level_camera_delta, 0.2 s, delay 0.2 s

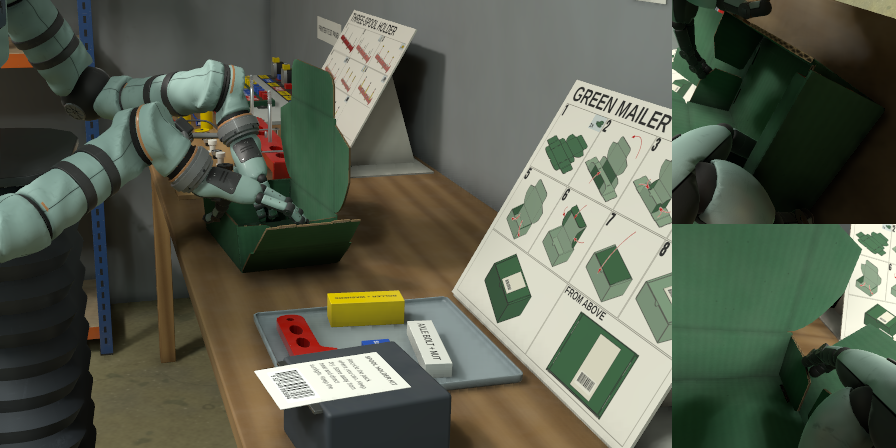R -106 400 1318, 24 86 45, 93 -7 -35, 81, tips 14 -31 88, 17 111 90, 4 110 91. L -112 427 1488, 23 95 21, -38 -12 92, 14, tips 13 -27 103, 18 -53 105, 3 -54 105. Base. Camera 446, 0 29 96, 100 0 0

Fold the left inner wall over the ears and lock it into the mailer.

R500502500500500501499t501500501i499496503m500500500 L500500500500500500491t500495501i499505500m500503500
